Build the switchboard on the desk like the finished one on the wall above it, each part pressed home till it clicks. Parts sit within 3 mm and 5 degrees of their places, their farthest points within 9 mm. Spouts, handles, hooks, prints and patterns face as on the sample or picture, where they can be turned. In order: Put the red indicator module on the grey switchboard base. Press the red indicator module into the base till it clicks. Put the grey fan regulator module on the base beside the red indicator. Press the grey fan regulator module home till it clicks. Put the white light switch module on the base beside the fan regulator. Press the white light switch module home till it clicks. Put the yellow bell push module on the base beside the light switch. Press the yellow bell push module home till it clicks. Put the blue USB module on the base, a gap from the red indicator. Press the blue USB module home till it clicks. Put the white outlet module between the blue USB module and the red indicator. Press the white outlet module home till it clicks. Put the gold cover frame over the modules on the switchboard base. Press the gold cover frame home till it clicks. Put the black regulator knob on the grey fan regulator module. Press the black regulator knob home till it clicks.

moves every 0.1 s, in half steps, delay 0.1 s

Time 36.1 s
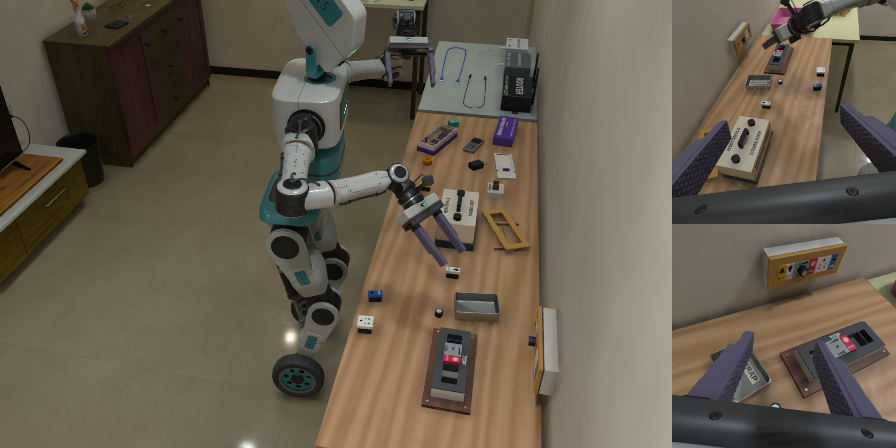C536 R577778595557560444430500429070e470732601 L558721747504551414401494491128e546748847

R502500503 B500500542
L500500503 B500500551
B500500559
R501498502 B500500565
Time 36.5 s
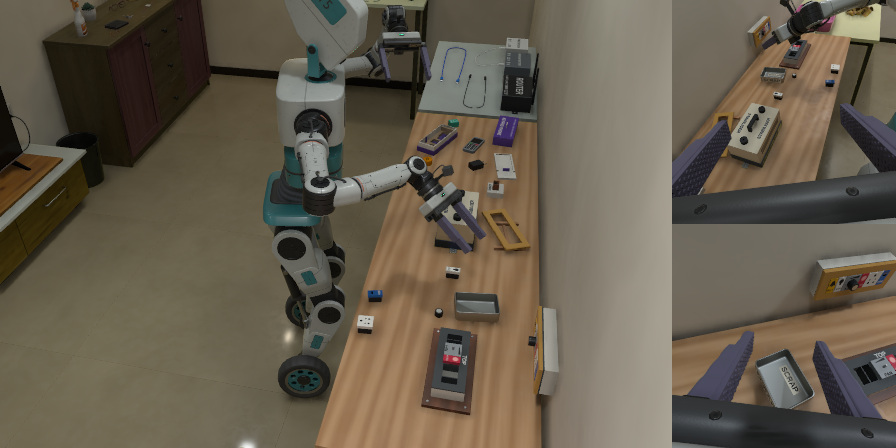C536 R596778612564560452440500420070e487732603 L556721760516551416403494478128e532748856

B500500571
B500500575
R500500500 B500500577
B500500578
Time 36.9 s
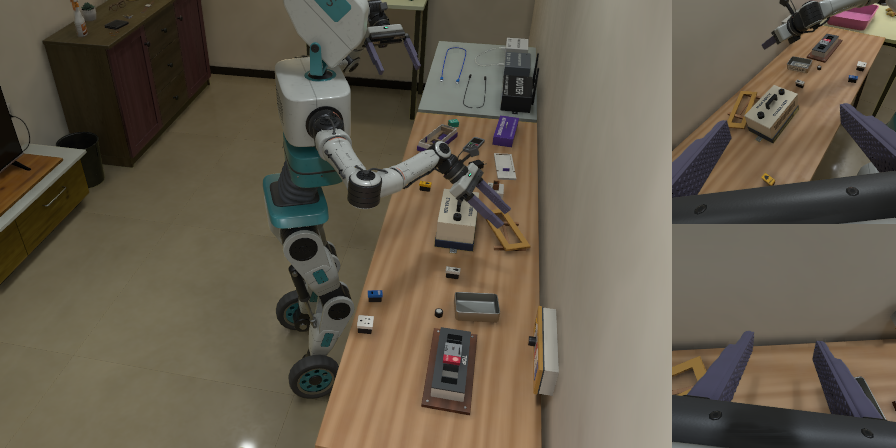C536 R624777648574560470462500408070e524732613 L548721781537551422411494454128e498748869

B500500578
R500500500500498500500 B500500575
B500500571
R499500498 L500500500 B500500566
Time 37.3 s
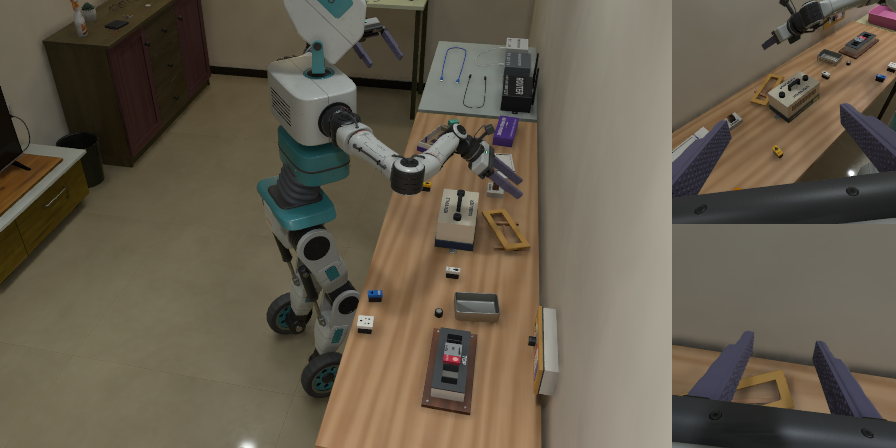C536 R640778682578560486482499402070e545732625 L538721797552551431422494437128e475748873

B500500559
B500500551
B500500542
R499500498 L502500499 B500500533
